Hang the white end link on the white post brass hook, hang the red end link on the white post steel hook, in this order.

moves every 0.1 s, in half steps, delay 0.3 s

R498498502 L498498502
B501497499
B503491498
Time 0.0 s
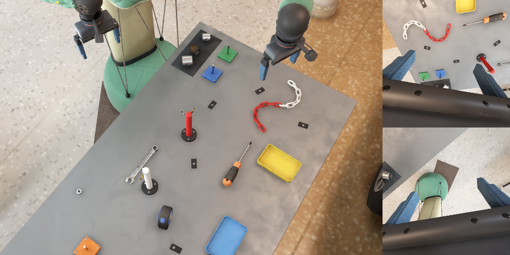C562 R428769468500600500416500445110e309694506 L568762444500600500416500445110e594727567

B505483496
B508475494
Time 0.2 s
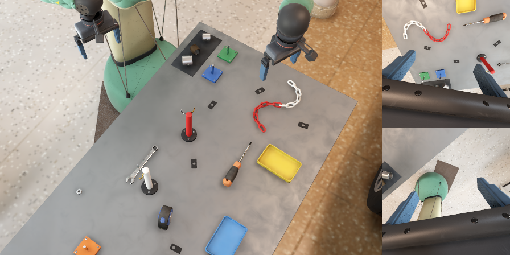C562 R428768468500600500416500445110e309693506 L569762444500600500416500445110e594727566

B511467492
R491506491 B514459491
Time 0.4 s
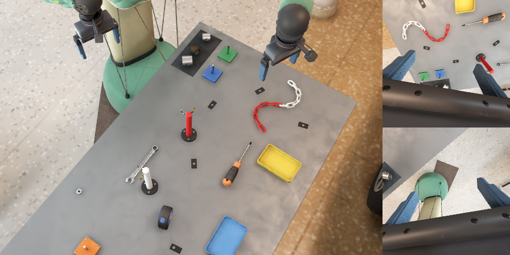C562 R428768467500600500416499445110e308693505 L568762443500600500416500445110e593727565

B516454491
B518451490
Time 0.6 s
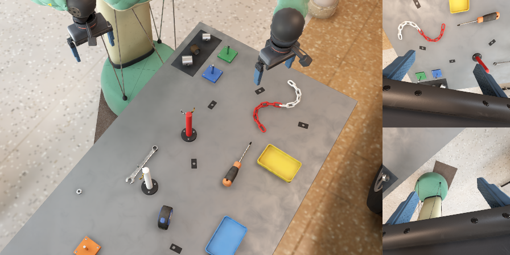C562 R422768463500600500416500446110e303694502 L562762437500600500416499446110e589727559

B519447489
B519446489
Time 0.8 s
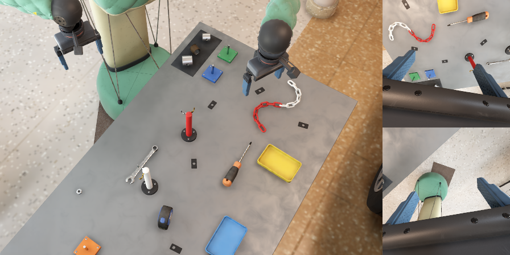C562 R411769452500600500415500448110e292695493 L550762424500600500415500448110e578727544

B520445489
B519447489
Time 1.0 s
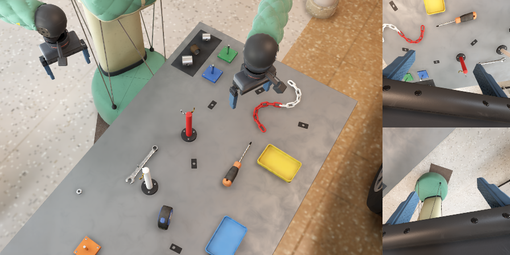C562 R404768446500600500414500449110e288694490 L543762416500600500414500449110e574727538

B518448488
B516452489
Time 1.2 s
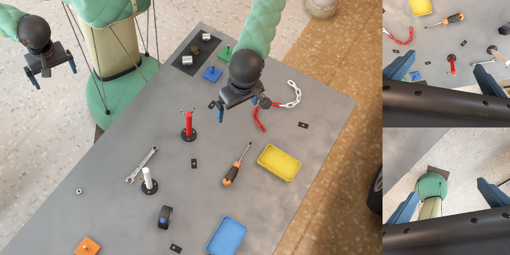C562 R394769436500600501413500450110e279694483 L532763404500600501413500450110e565727527

B515457491
B513464493
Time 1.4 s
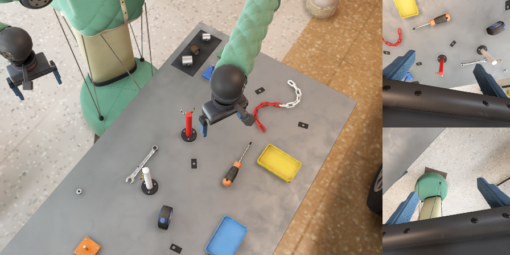C562 R383769427500600501413500451110e269693476 L521763393500600501413500452110e558727517

B511471494
B507480495
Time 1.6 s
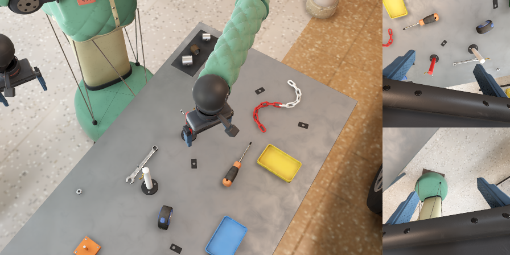C562 R373769421500600500412500453110e260693471 L511762385500600500412500453110e550726508

B504488497
hold
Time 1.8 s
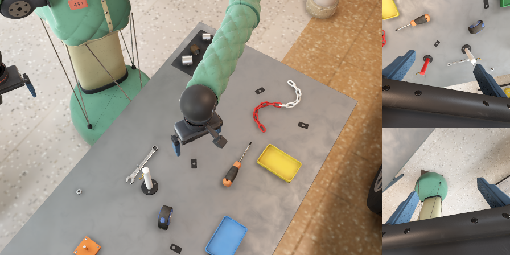C562 R367769415500600500411500454110e254693466 L504762378500600500411500454110e544727500

hold
hold
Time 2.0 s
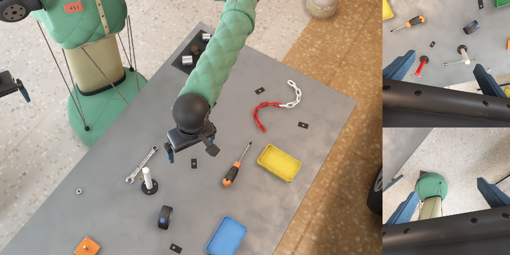C562 R363769412500600500411500454110e249692463 L500763374500600500411500454110e540727495

hold
hold
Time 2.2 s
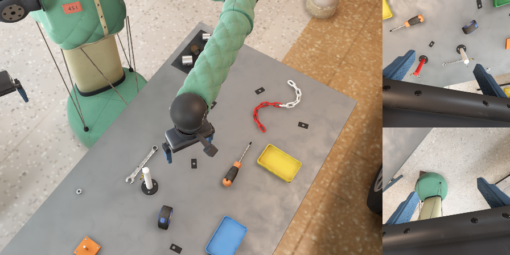C562 R363769413500600500411500454110e249692463 L500762374500600500411500454110e539727494

hold
hold
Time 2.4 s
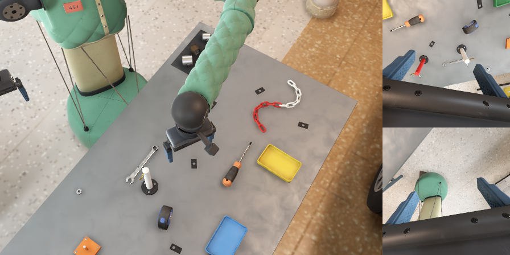C562 R364768413500600500411500454110e249692463 L501762374500600500411500454110e539727494

hold
hold
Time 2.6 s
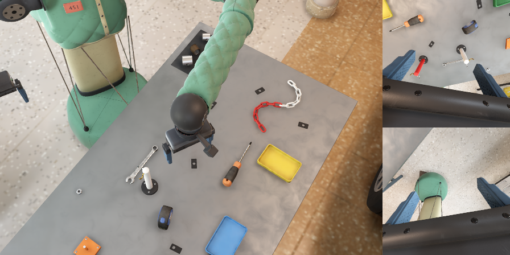C562 R363769412500600500411500454110e249693462 L500762373500600500411500454110e539727493

hold
L510504513500500500460
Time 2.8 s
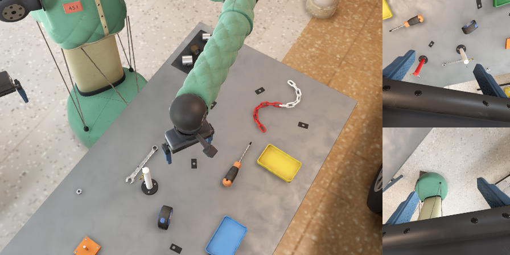C562 R363769412500600500411500454110e249693463 L500762374500600500411500454110e539727494

L521512527500500500460
L541524547500498500460
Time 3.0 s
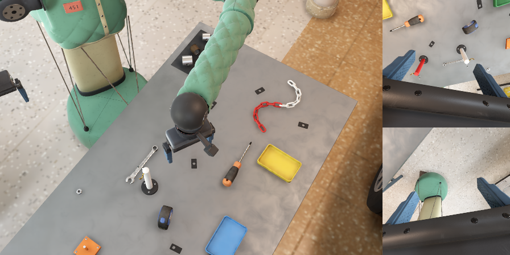C562 R363769413500600500411500454110e249693463 L500762374500600500411500454110e539727494

L555534561500498500460
L568542575500498500472
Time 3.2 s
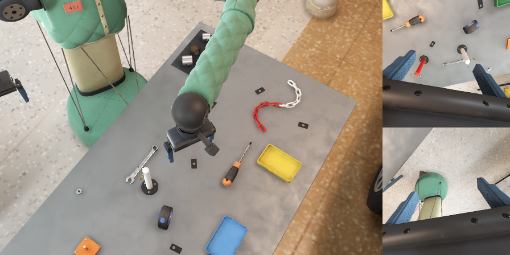C562 R363769412500600500411500454110e249693463 L501763375500600500411500454098e540727494

L571544579500498500500
L569544579e555526565
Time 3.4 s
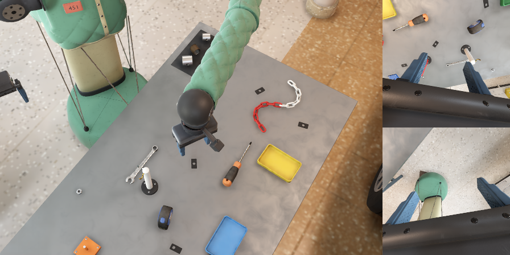C562 R363769412500600500411500454110e249693463 L506766380500600500411500454058e544728498

L567546578500496500500e552526569
L567544578e548528568
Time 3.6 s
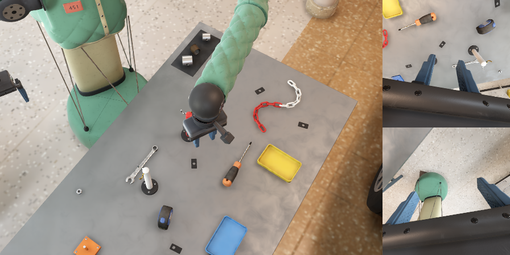C562 R364769413500600500411500454110e249693463 L513771388500600500412500453041e551731506

L569546579e548534572
L573546579500498502500e544534570
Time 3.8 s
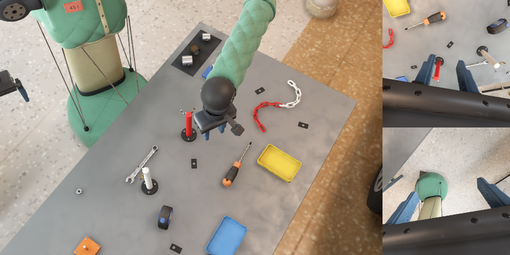C562 R363769413500600500411500454110e249693463 L521777398501600500412500452041e560735518

L569544577e538532567
L571546579502496500500e536530573
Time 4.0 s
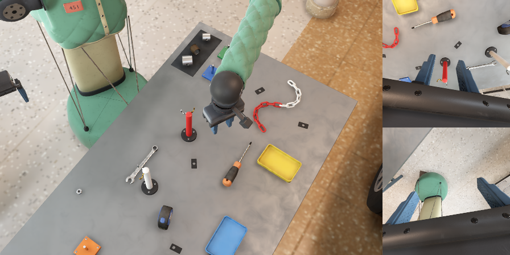C562 R363769412500600500411500454110e249693463 L527781404501600500413500452041e563736523

L569544579
L571546579500498500500
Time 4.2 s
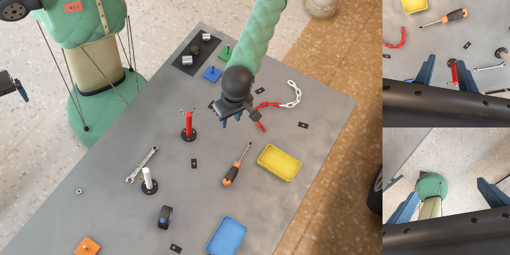C562 R363769412500600500411500454110e249693463 L534786412500600499413500451041e568739532

L571546581500498500500
L569546579
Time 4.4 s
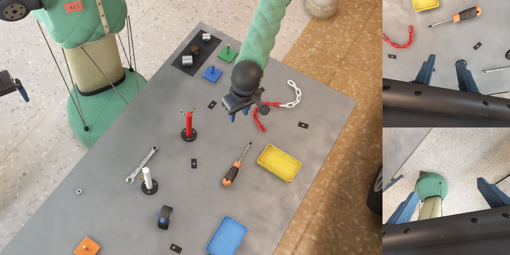C562 R363769413500600500411500454110e249693462 L541791420500600500414500450041e572742540

L569544577500498500500e519528575
L569546579500496500500e516524572
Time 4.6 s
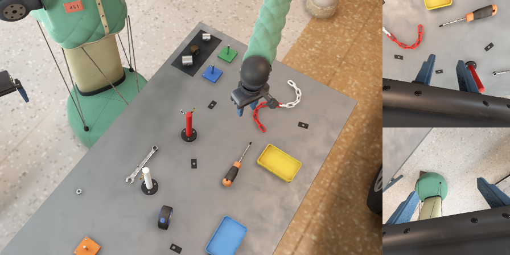C562 R363769412500600500411500454110e249694462 L550797430500600500414500449041e577748554

L571546581e513526574
L569546577500498500500e510526570
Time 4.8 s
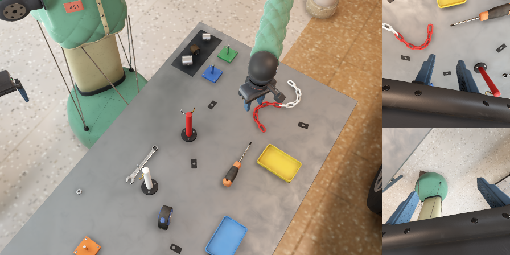C562 R363769412500600500411500454110e249694462 L557802438500600500414500449041e579750563

L571548579500498500500
L569546579500496500500
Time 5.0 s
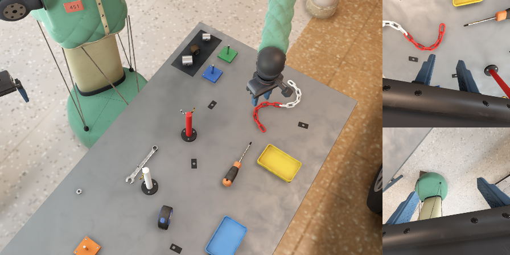C562 R363769412500600500411500454110e249694462 L563805444500600500415500448041e580752568

L567544578
L569546577500498500500
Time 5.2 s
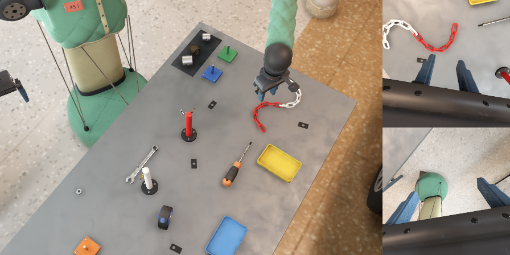C562 R363769413500600500411500454110e249694462 L572812454500600500415500447041e582756581

L571548579500498500500
L569548579500496500500
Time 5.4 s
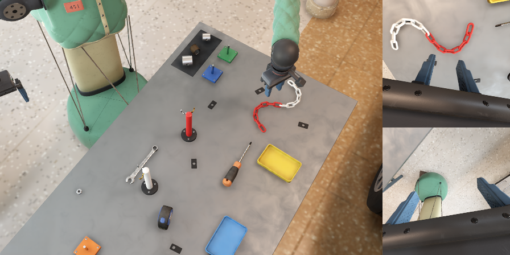C562 R364769413500600500411500454110e249694462 L577816460500600500416500446041e582758585

L566548574e495518558
Re509494493 L564550572e494512550
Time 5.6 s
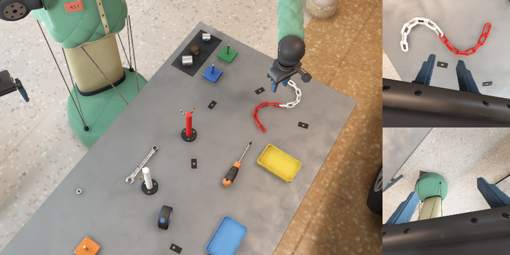C562 R364769413500600500411500454110e249694462 L584821468500600500416500445041e582761593

L555546563500498500500
L541538547
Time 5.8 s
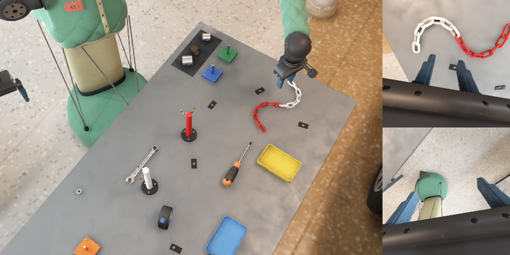C562 R364769413500600500411500454110e249694462 L591826476500600499417500444041e581763600

L525520529
L512510516
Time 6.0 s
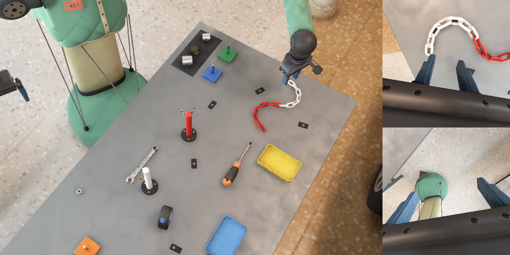C562 R364769413500600500411500454110e249692462 L598832483500600499417499444041e580764607

hold
L498498502
